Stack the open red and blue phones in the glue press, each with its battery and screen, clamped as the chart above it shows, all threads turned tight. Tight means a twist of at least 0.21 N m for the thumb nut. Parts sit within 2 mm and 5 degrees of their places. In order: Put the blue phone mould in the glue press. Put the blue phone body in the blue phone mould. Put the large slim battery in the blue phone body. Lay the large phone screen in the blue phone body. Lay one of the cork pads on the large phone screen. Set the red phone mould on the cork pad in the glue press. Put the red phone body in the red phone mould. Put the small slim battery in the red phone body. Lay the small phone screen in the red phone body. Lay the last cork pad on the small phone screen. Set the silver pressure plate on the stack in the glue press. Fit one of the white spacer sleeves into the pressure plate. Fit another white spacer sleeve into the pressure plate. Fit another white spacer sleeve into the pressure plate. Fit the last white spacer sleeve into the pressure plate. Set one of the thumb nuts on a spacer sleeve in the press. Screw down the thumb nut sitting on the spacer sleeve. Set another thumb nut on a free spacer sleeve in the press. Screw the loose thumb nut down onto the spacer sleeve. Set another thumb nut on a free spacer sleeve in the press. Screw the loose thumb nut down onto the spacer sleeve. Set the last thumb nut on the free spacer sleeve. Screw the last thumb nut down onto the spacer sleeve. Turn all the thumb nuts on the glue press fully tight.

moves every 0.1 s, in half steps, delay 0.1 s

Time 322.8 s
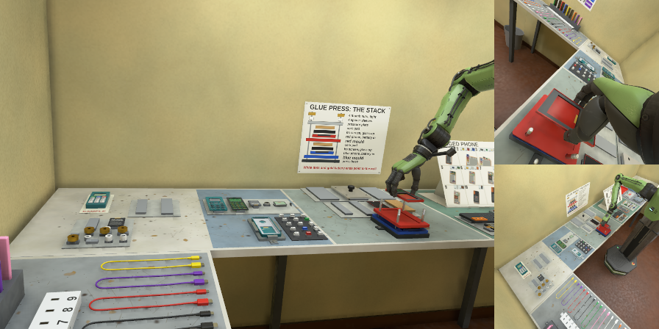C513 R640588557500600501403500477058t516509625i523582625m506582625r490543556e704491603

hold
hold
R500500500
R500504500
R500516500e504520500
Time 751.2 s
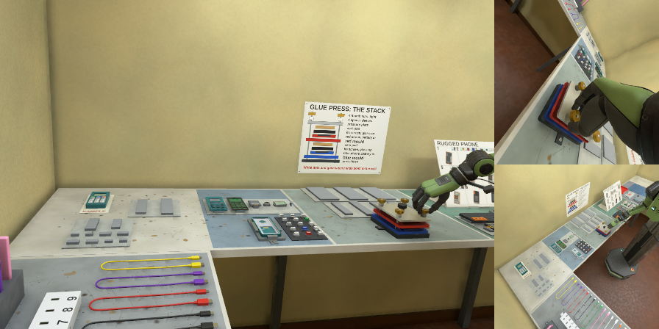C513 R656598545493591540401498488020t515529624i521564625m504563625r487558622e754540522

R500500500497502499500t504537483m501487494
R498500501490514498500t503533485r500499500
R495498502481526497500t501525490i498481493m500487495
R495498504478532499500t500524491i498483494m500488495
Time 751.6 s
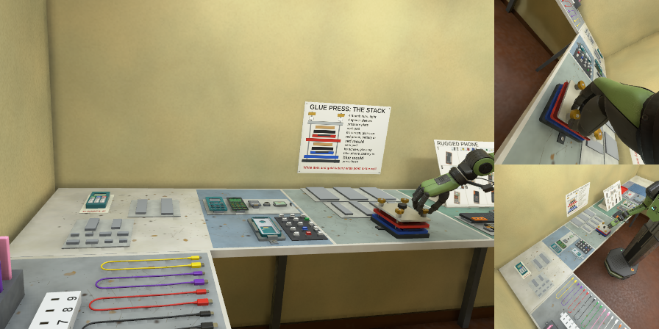C513 R656598545498594534400498498018t517531623i522563625m504563626r487557622e753541522

R497498503478532501500
R497498503479532503500t501529488i499481493m501488495
R497498503479532503500t503532486i499479492m501486495
R500498504480532504500t502526490i499484494m501489496
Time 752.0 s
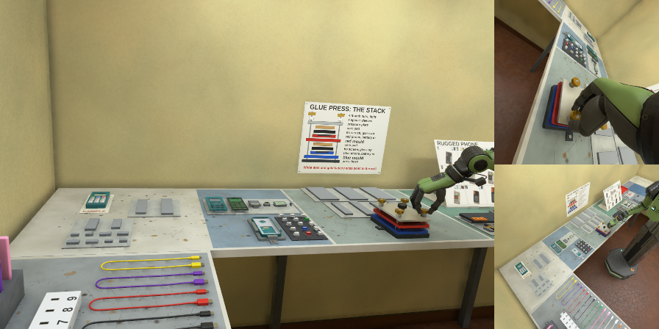C513 R655598544503598519402499522018t515530624i521562625m503563625r487557622e751542524

R500498504481532506500i499485495
R499498503481532506500t502528489i499484494
R499498503480532509500t503531487i499482493m501487495
R500498504479534512500t504535484i499481492m501486494
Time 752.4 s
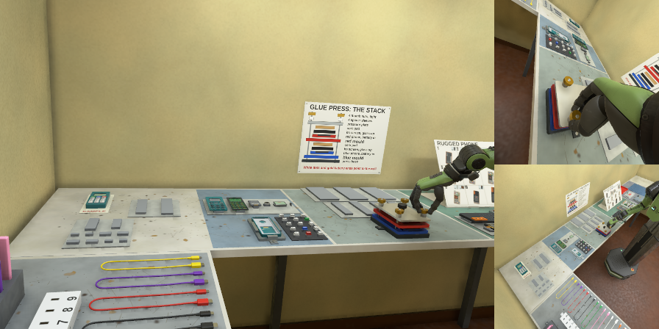C513 R655598544500600504410499544018t514530624i521561625m504563625r487557622e750542527

R500498504479532512500t506537483i499481492m501485494
R502500504488520508500
R501500502495508502500
hold
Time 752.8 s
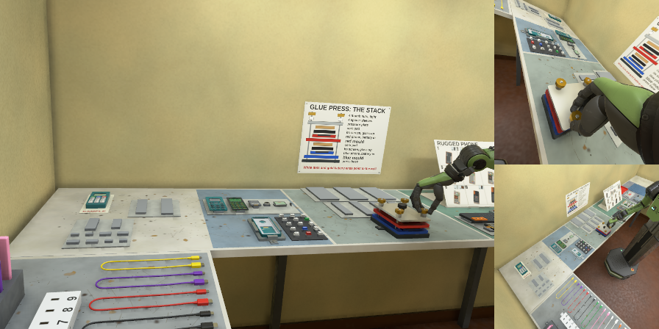C513 R655598545494600494418499557017t512530624i524559625m504564626r487557622e752540529

Rt509537482m501483493
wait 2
Rt505520494i498492497m500491497
Rt499500500i499500500m499500500
Rt500499500i500501500m499501500r500502500
Rt500498500i501502500m500502500r500503500
Rt501497500i501503500m500503500r500505500
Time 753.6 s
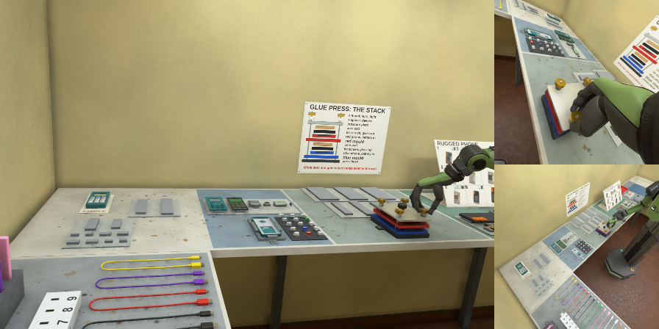C513 R655598545495600494418499557021t511527624i524560625m504566626r487558622e751540529

Rt501493500i500509500m500508500r500512500
Rt503493500i498510500r500513500
Rt503496500m500504499
Ri498504500
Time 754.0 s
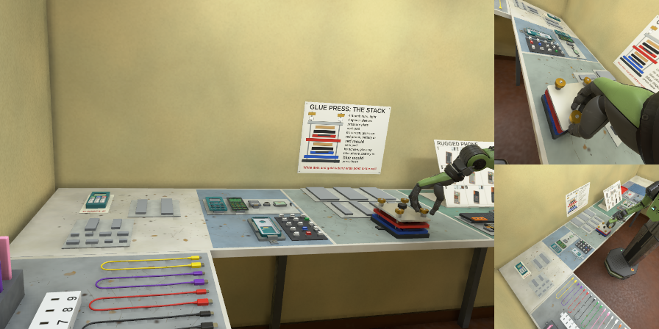C513 R655598545495600494418499558036t513521624i523570625m504573626r487570622e752540528

Rt501501500
hold
hold
R499500498509484496500i499500500
R499500498520470491500
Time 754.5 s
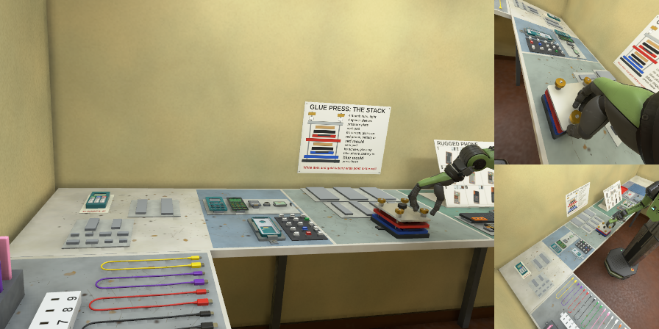C513 R655598545495600495418499557037t515521624i522572625m504573625r487573622e751541528

R499500498524464489500
R499500498526462489500
R500500496526460490500
R502500495525460493500
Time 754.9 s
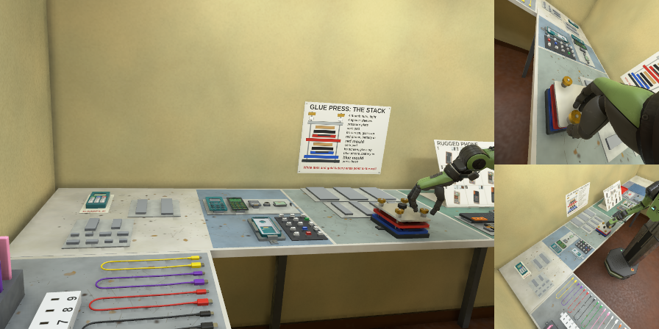C513 R655598545502599512405498532037t515521624i521572625m504573625r487573622e751542526

R502502495526460495500
R502504495527460497500
R504504494528460499500
R505502496526464499500
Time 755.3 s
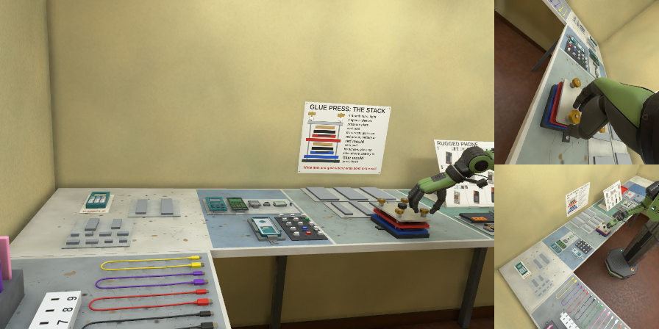C513 R655598545499595532400498502037t515521624i521572625m504573625r487573622e753541523

R503500497515478500500
hold
hold
R500500500500500500500
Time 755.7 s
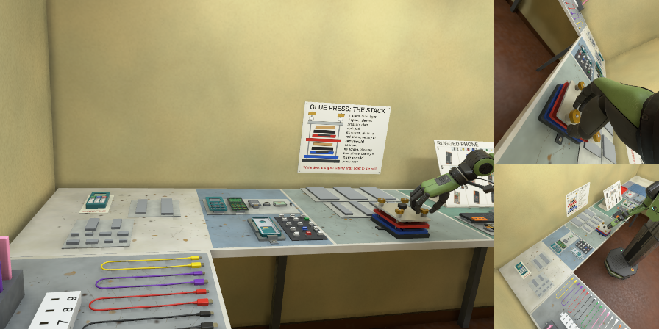C513 R656598545494591540401498489037t515521624i521572625m504573625r487573622e754540522

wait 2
R502500499
R502502499t500503500i500497500m500497500r500495500
Rt500504500m500496500r500494500
Rt500504500i500496500m500496500r500494500
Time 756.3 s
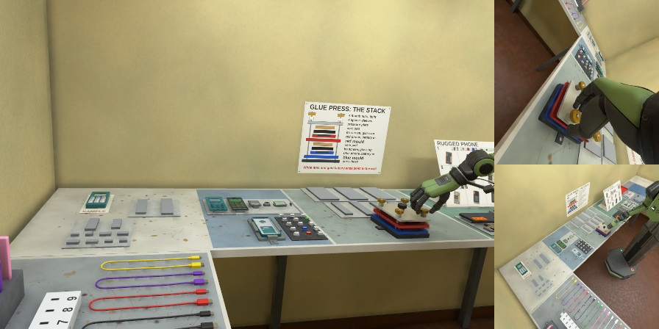C513 R656598545494591540401498489032t515523624i521570625m504571625r487569622e754540522

Rt500503500i500497500m500496500r500494500
Rt500503500i500496500m500496500r500494500
Rt500503500m500496500r500494500
Rt500503500i500496500m500496500r500494500
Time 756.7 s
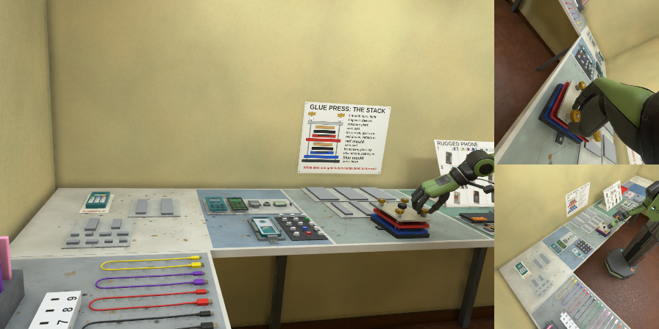C513 R656598545494591540401498489025t515527624i521567625m504566625r487562622e754540522

Rt500503500i500501500m500496500r500494500
Rt500499500i500501500m499500500r500496500
Rt501514497i500492498m500497499r500502499
Rt503527490i500484495m500493497
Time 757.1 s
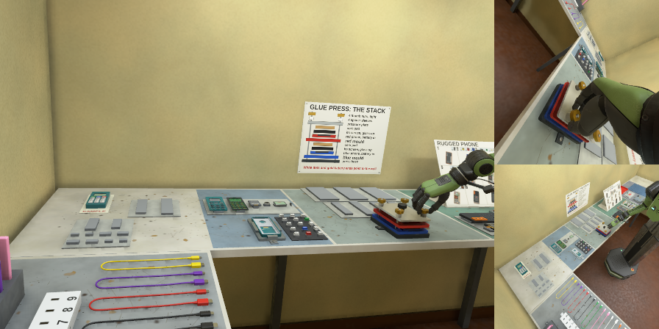C513 R656598545494591540401498489022t515528624i521566625m504565625r487557622e754540522

Rt503527490i500484495m501492497
R500498500498502501500t503526490i499483495m500491497r500500501
R498498501491512500500t503527489i499482494m501490496r500499500
R496498500482524499500t503529488i498480493
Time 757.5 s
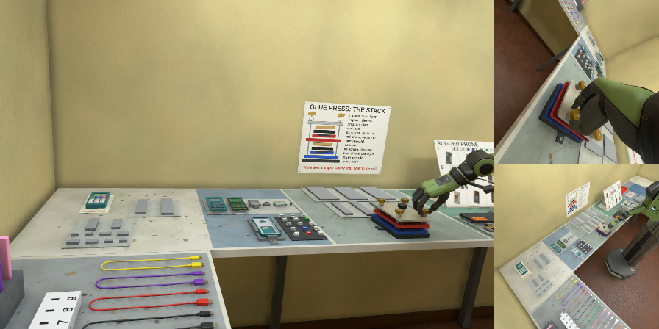C513 R656598545495592538400498492019t515531624i522566625m504564625r487559622e754540522

R496498502478530499500
R496496502478532501500t506531487i498480493m500489496
R496496502478532501500t508535484i499478492
R497498503479532503500t510537482i499478491m500487495
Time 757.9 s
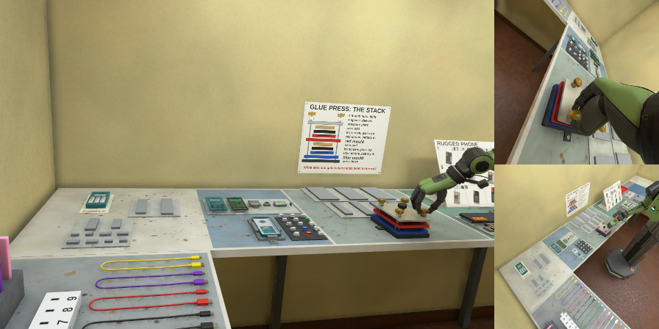C513 R656598544502597523401498515018t510531624i521564625m504564625r487559621e752542524

R497496503480532504500
R497496503481532506500t513537482
R497496503479534507500
R498496505479534507500t517537482i500480492
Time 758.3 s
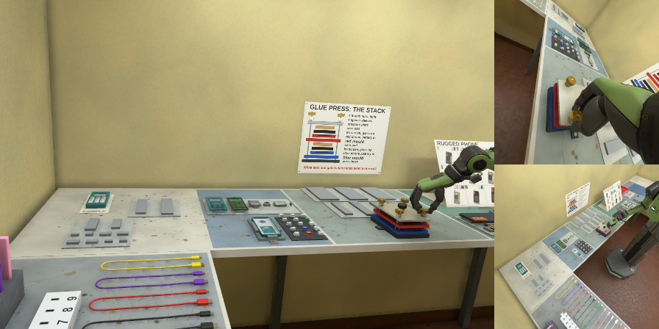C513 R655598544501600508407498538018t506531623i520562625m503564625r487559621e751542526

R498496505478534510500
R498496505479532512500t520537482
R496496502486522508500
Rt522536482
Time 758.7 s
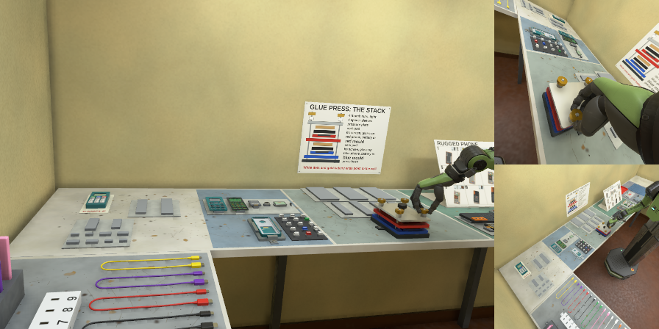C513 R656598545494600495417498556015t505533622i524562625m503564625r487559621e752540528

Ri496480491
hold
hold
Rt510536482m502486494
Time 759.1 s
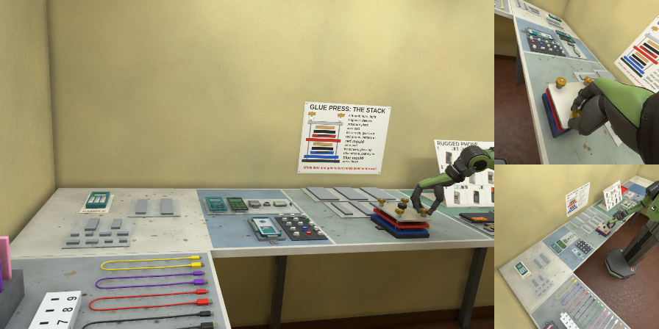C513 R655598544494600494418498557014t522534623i523561624m502564625r487559621e752540528

R500500500t504532484
Rt493515493i498482493m502487495r500497500
R510500498
hold
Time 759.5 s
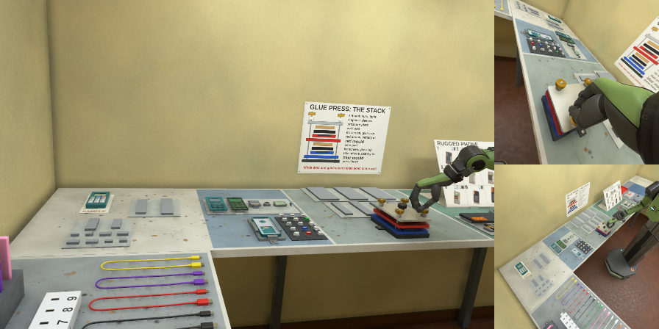C513 R654598545493600494418498557000t527553617i520557624m504561625r487557621e751541528

Rt493516491i500480492m501485495r500497500
Rm501485494
Rt494517490r500497500
Rt495513492i499483493m500487494r500500501
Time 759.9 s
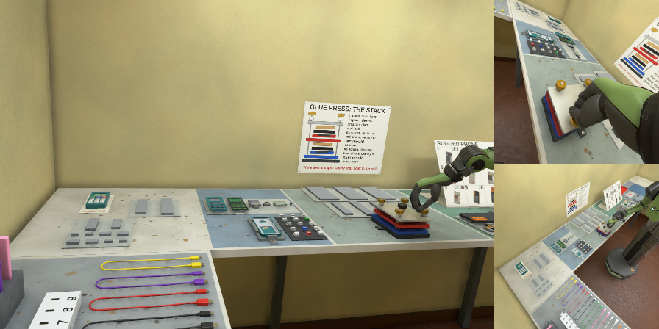C513 R654598545493600494418497557000t527553617i520557624m505561626r487554621e751540528

Rt494497500i500495498m499496497r500507501
Rt490476505i501510501m499507499r500512500
Rt489467506i502517502m501510499r500516500
Rt489465507m501512500
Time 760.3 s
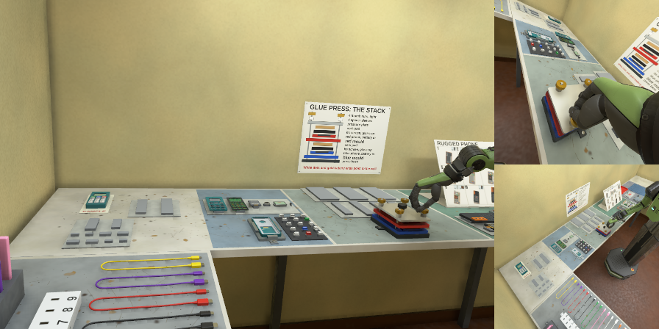C513 R654597544493600494418497557006t526544618i520565625m504566625r487565622e752540528

R514508502500500496500t487467506i500509501m500507501r500508500
Rt492485502
Rt498499500
Rt501506500i501499500
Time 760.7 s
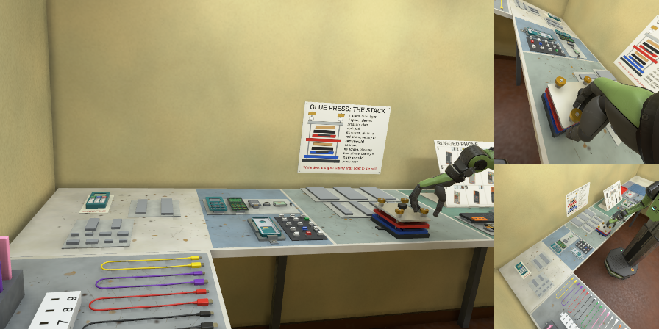C513 R656598545495600494418499557044t513514624i520574626m504573626r487572622e752540528

hold
Rt501504501i501499499
hold
Rt500501500i500500499
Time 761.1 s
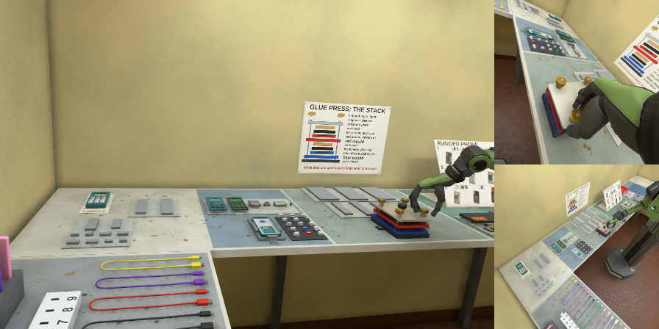C513 R656598545495600494418499557037t515521625i521572626m504573626r487572622e752540528

R497498499504494498500
R494496501513480494500
R494494501522470490500
R496496500524464489500
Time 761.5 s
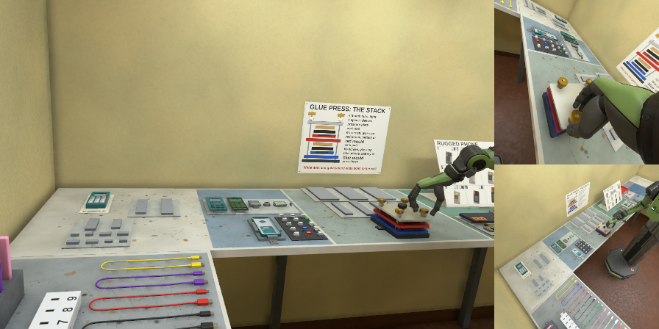C513 R655598545499600503411498546037t515521624i521572625m504573626r487572622e751541528

R498498496526462489500
R500500496526460490500
R500500496526460495500
R502502495527460497500
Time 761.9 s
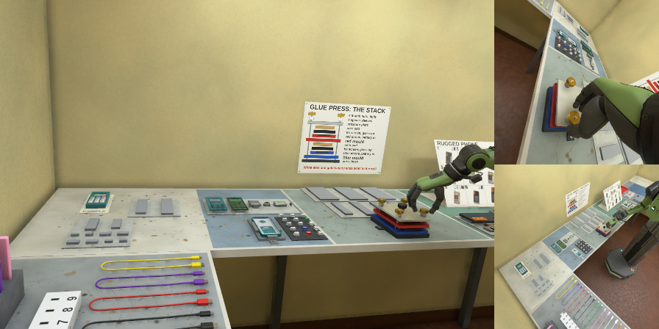C513 R655597545501598522402497518037t515521624i521572625m504573626r487572622e751542525

R504502494527460497500
R504502494528462499500
R503502497522470501500
R503502497512484501500
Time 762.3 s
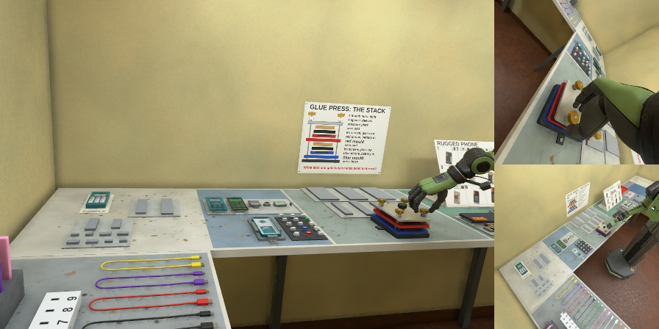C513 R655597545494592539400498491037t515521624i521572625m504573626r487572622e753541522

R502500499
hold
hold
hold
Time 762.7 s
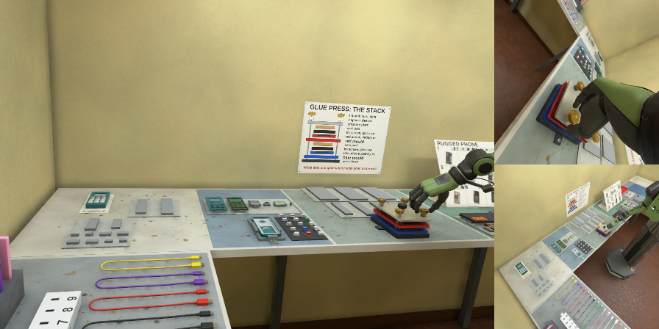C513 R655597545493591540401497489037t515521624i521572625m504573626r487572622e754540522

R502502499499500498500
R504504498t500504500i500497500m500495500r500495500
Rt500505500i500496500m500494500
Ri500496500r500495500
Rt500504500i500496500m500494499r500494500
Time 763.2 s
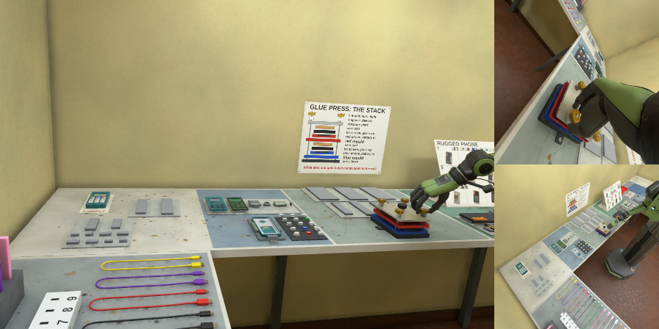C513 R656598545494591540401498489028t515525624i521569625m504568626r487568622e754540522

Rt500504500i500496500m500494500r500494500
Rt500504500i500496500r500494500
Rt500499500i500496500m501500500r500494500
Rt501508498i500497499m500498498r500497500
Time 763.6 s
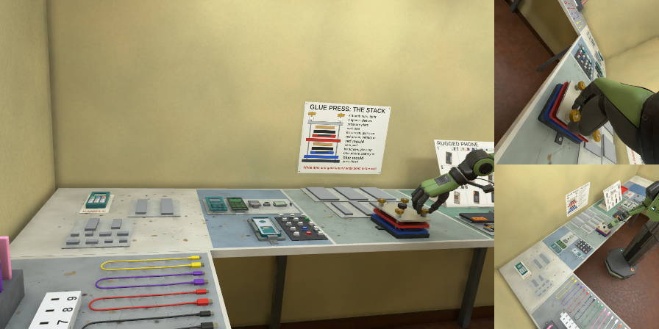C513 R656598545494591540401498489024t515527625i521566626m504564626r487561622e754540522

Rt502523492i499489496m500493496
R502500499t503530489i499486495m500491496
R500500500499502498500t503528490i499486495
R498498501491512500500i499485495m501490497
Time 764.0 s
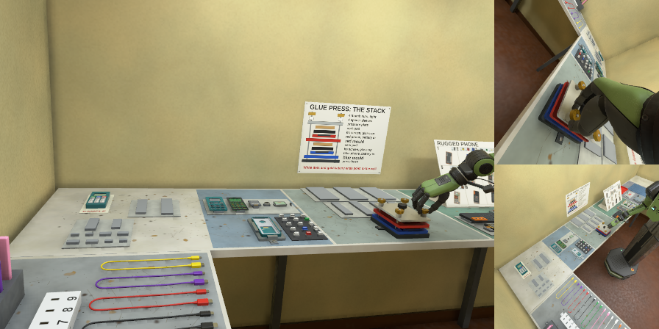C513 R656598545495592540401499489020t515530624i521565625m504564625r487559622e754540522

R496498502482524499500t502526490
R495498504478530501500
R495498504478532501500
R497498503479532503500t503530488i500483494m501489496
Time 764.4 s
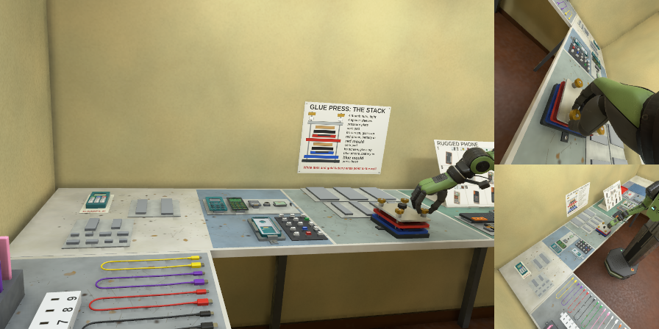C513 R656598545501596527400498510019t515530624i521565625m504563625r487559622e752542524

R497498503479532503500t504533485i499481493m501488495
R497498503480532504500t504537482i499479492m501487494
R497498503481532506500t504533485i499482493m500488495
R498498505480532509500t504536483i499480492m500487495
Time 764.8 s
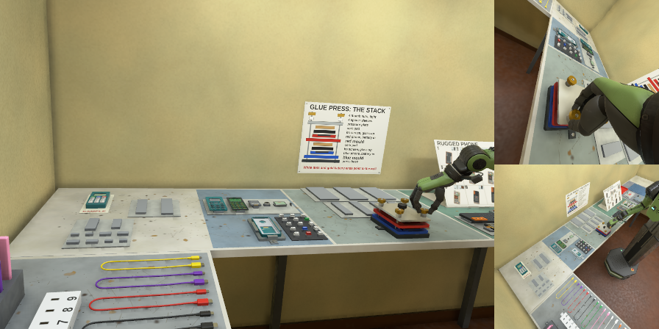C513 R656598545502599512406498533019t515530624i521563625m504563625r487559622e751542526

R500498504478532510500
R500498504479534512500
R500498504479532512500
R499498503486520508500
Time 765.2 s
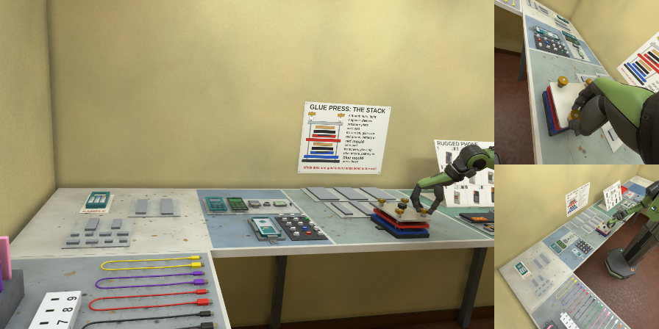C513 R656598545496600496416499555018t515530624i521564625m503562625r487559622e752540529

hold
hold
R500500500500500500500
hold
hold
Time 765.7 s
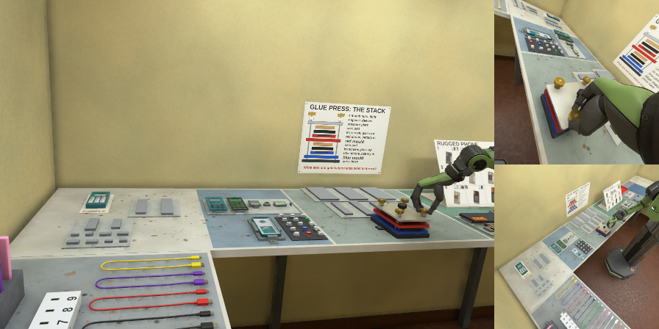C513 R656598545494600494419499558018t515530624i521564625m503562624r487559622e752540529

hold
R498500501497504503500t503532486i499483493m502491496
R499498503494508507500t501514496i500493498m501496499
R499498503492510508500t500499500i500501500m500501500
R499500503492510508500t500499500i500502500m499502500r500502500
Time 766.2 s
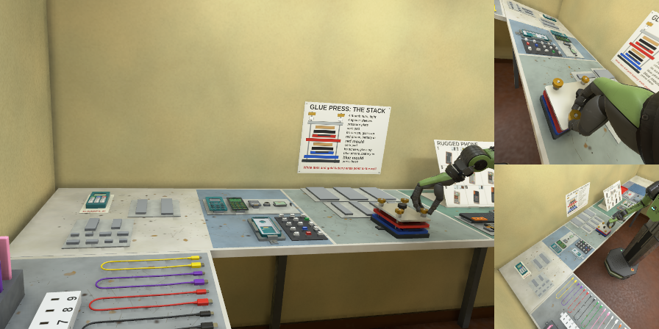C513 R655598545491599491422498562020t515528624i521564625m503562624r487559622e753539531

R501500502491510509500t500498499i499504500m499503500r500504500
R503500501491512509500t501498499i500505500m500504500r500505500
R501500502491510509500t501493499i500508500m500507500r500513500
R501500502492508508500t501494500i500505500m501507500r500511500
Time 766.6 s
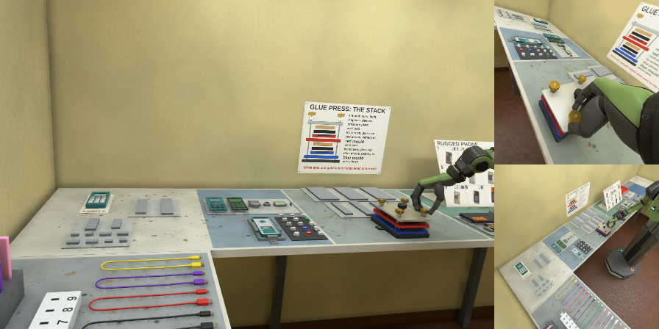C513 R655598546483597485427498568030t515524624i521570625m503567624r487566622e755537533

Rt500496501m501505501
R500500500498502501500t500500501r500502500
Ri500500501
R499500498
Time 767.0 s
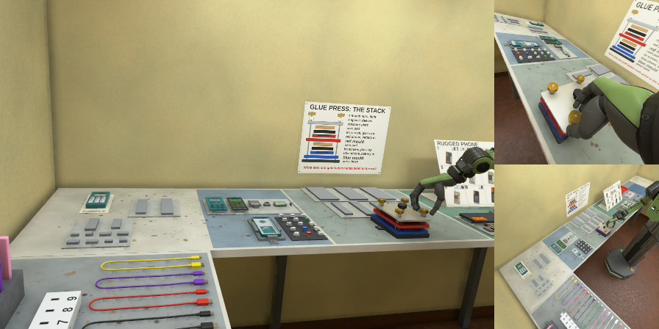C513 R655598546481597483428498570037t515521624i521573625m503572625r487573622e755536533

hold
hold
R499500498508492492500
R499500498516484486500
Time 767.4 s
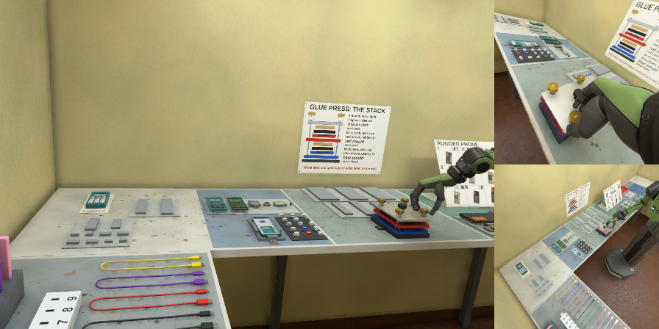C513 R655598546483597485427498568037t515521624i521572626m503572625r487573622e755537532

R497500497519476485500
R496500495521472484500
R498500495521470484500
R500500496522468486500
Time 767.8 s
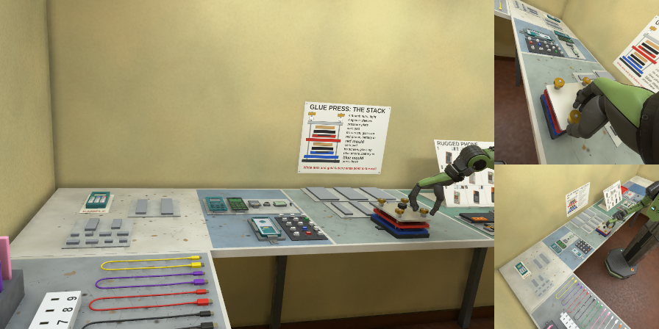C513 R655598545497600498415498553037t515521624i521572626m503572625r487573622e751540529

R500500496523464488500
R500500496524462489500
R499500494525462491500
R501502493525460493500
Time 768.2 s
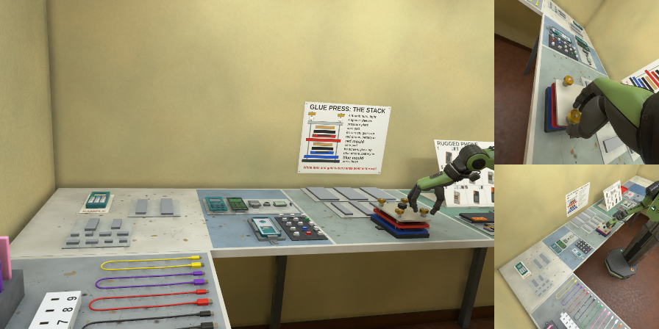C513 R655598545503599516404498527037t515521624i521572626m503572625r487573622e751542526

R502502495524460496500
R505502496525462498500
R505502496525462498500
R502502495524466500500
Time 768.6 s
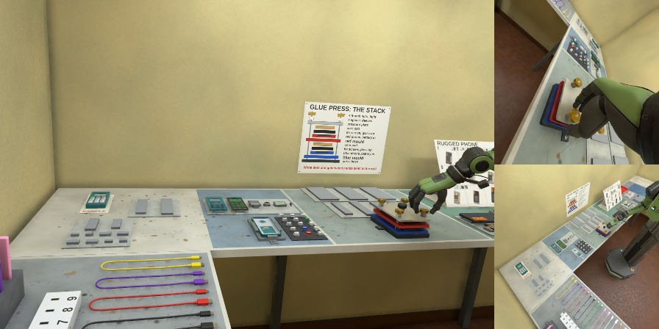C513 R656598545498594534400499499037t515521624i521572626m503572625r487573622e753541523

R501502497515478500500
hold
hold
Rt500504500i500494500m501496500r500495500
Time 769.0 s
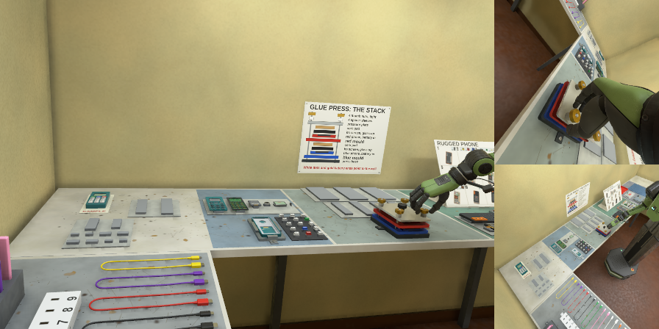C513 R656598545495591540401499489037t515521624i521572626m503572625r487573622e754540522

Rt500505500m501495500r500494500
Rt500505500i500493500m500495500r500494500
Rt499505500i500493500m500495500r500494500
Rt499504500i500498499m500495500r500494500
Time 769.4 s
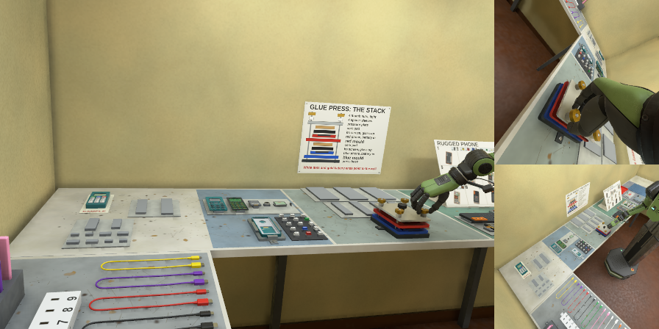C513 R656598545495591540401499489025t515527624i521567626m504567625r487566622e754540522

Rt500504500i500499499m500495500r500494500
R502500499t500499500m500495500r500494500
Rt501508498i500492499m500498499
Rt502522493i499484496m500494497
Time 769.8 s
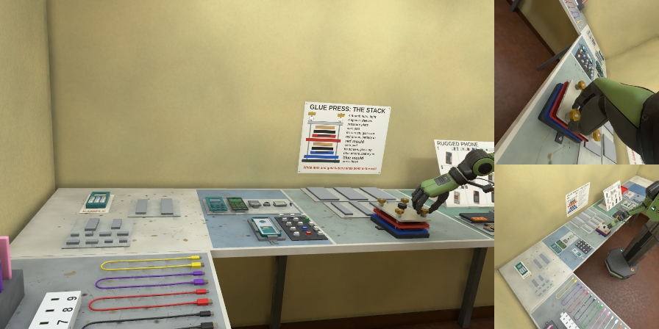C513 R656598545495591540401499489023t515528625i521567626m504563626r487559622e754540522

Rt504534486i499477492m500491495
R500500500498502501500t504538482i499474490m501489495
R497498499492512501500t504538482i499473489m501488495
R496496500483524501500r500499500
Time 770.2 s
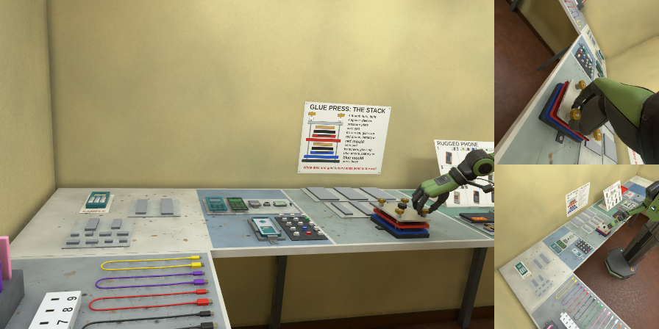C513 R656599545496592538400499493017t514532623i524563626m504563625r487558622e753541522

R494494501479530503500t505535483i496476490m501486494
R494494501477532503500t507535483
R495494502478532505500
R495492502480532504500
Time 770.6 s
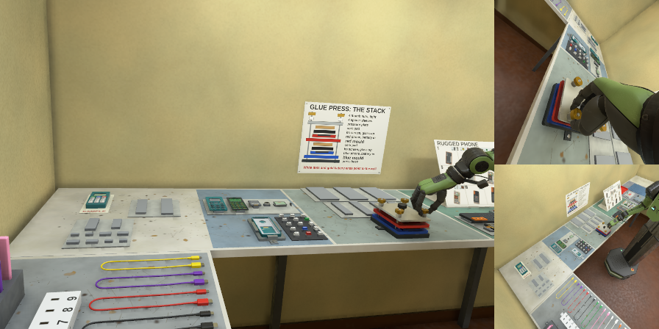C513 R656599545502597523401498516016t512532623i524563626m504563625r487557622e752542524

R495492502481532506500
R495492502479532507500t510535483i495476489
R495492502478532510500
R495494504479534512500
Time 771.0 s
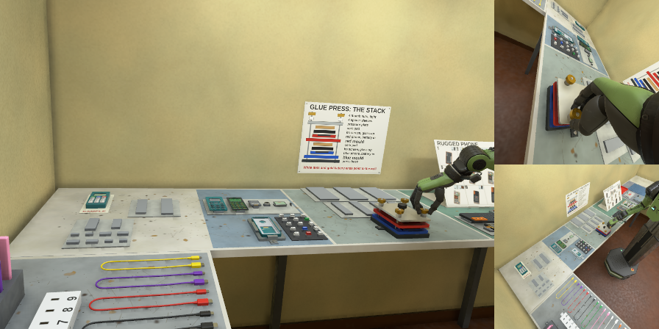C513 R656598545502600508408499538018t516531624i516566626m503562625r487557622e751542526

R498494505477534512500m502489495
R498494501480532513500t504537482
R496496500486520508500
R496496500495508504500
